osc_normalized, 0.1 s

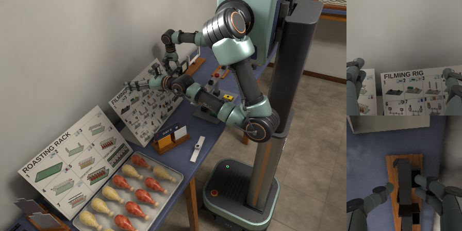R 570 -197 110, 0 0 -100, 100 -3 0, 34, tips 0 -26 145, 12 25 147, -12 25 147. L 452 238 383, 98 -7 -18, -10 -99 -11, 126, tips 0 75 145, 12 -74 147, -12 -74 147. Base. Camera -182 888 1000, 43 -58 -69, -86 -51 -11

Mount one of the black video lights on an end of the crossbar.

[0.002, 0.002, -0.028, 0.000, 0.000, 0.000, 0.74, 0.000, 0.050, 0.000, 0.000, -0.038, 0.000, 0.000, -0.044, 0.000, 0.000, 0.000, 0.000, 0.000, 0.000, 0.000, -1.00, 0.000, 0.000, 0.000, 0.000, 0.000, 0.000, 0.000, 0.000, 0.000, 0.000, 0.000, 0.000]
